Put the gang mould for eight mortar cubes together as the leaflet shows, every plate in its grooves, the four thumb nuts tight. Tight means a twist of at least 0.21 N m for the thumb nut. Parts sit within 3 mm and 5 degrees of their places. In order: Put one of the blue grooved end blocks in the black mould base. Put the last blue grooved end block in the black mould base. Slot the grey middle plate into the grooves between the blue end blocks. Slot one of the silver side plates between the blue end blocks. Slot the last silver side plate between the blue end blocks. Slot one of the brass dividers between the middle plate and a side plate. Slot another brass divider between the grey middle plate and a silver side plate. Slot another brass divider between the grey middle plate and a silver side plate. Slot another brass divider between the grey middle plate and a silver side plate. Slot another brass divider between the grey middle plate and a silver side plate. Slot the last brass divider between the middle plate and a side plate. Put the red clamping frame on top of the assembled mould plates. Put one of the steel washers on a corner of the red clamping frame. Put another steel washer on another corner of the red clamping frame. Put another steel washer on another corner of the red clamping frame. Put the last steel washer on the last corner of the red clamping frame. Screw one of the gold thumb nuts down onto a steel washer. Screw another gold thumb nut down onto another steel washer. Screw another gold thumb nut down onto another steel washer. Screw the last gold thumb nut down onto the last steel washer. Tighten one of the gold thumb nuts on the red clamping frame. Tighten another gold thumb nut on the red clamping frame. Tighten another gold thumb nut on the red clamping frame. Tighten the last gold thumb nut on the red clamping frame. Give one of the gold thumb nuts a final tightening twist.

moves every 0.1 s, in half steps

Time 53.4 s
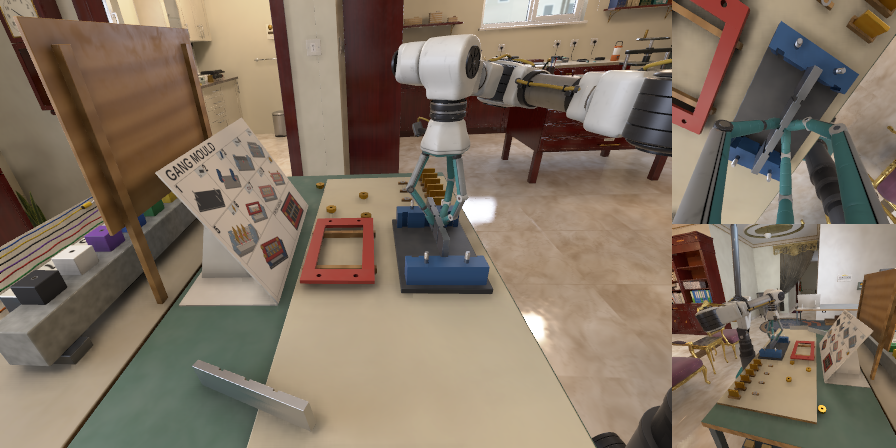C528 R548579400501600501600499491003t500490697i503506696m497506696e601523467

R499496493
R500496496
R501496498
R503500499
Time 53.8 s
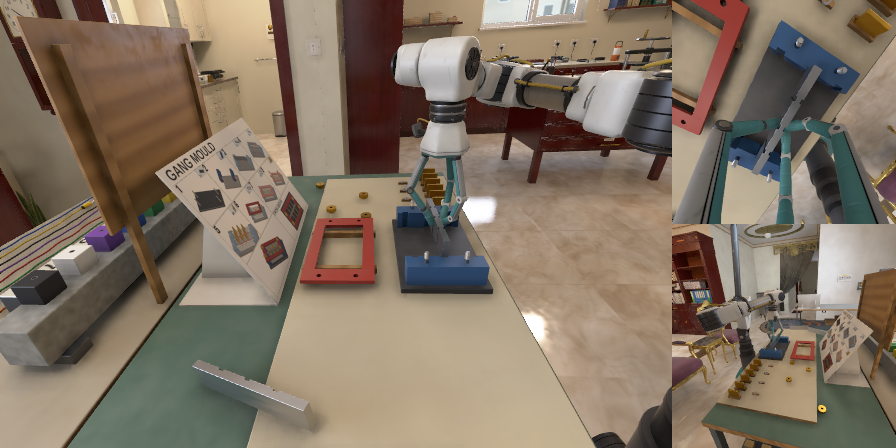C528 R548579400502600501600498491003t500490697i503505696m497506696e600523467

R504502497
R504506497
R502506497
R501508498
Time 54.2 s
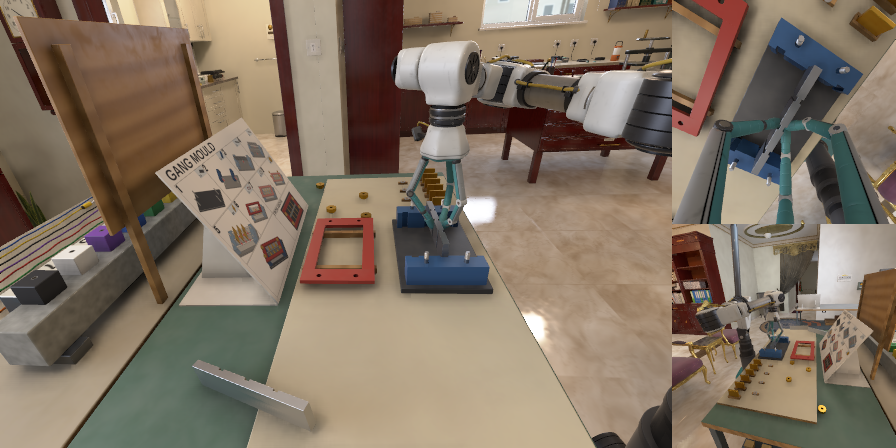C528 R548581400502600501600499491003t500490697i503505696m496506696e601523467

R504508497
R504508497
R504508497
R502508497
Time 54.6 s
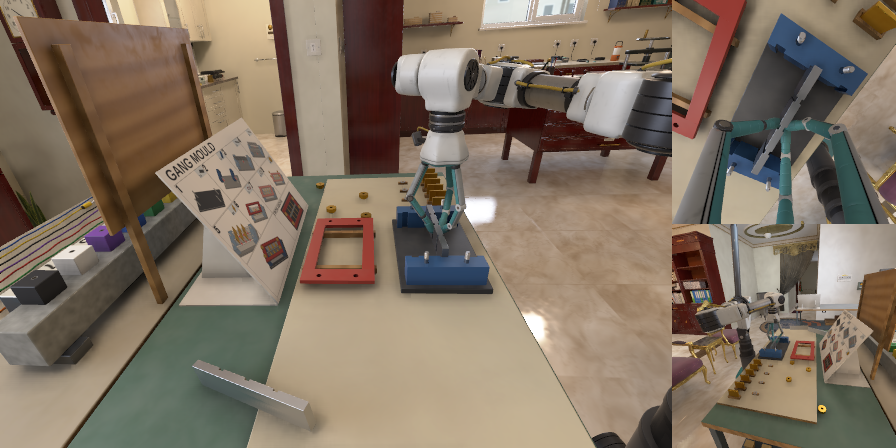C528 R548584400502600501600499491003t500490697i503505696m496506696e602524467

R501508498
R501508498
R504508497
R504506497
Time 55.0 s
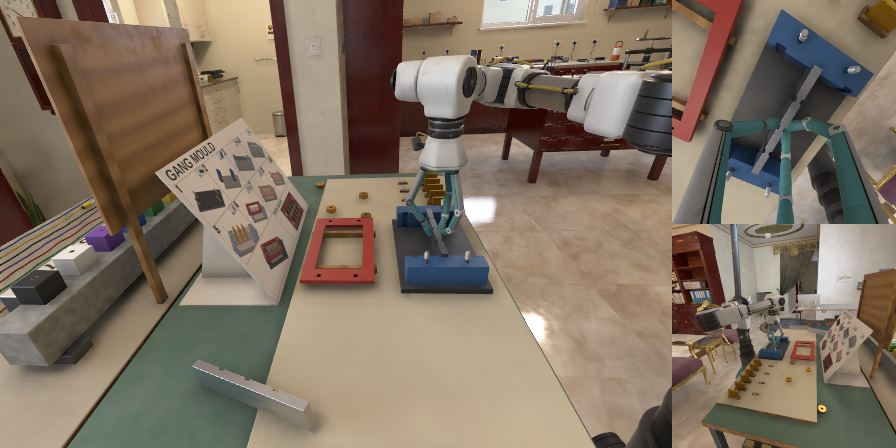C528 R548586400502600501600498491003t500490697i503505696m496506696e602524467

R504504497
R502502497
R502500497
R502500497
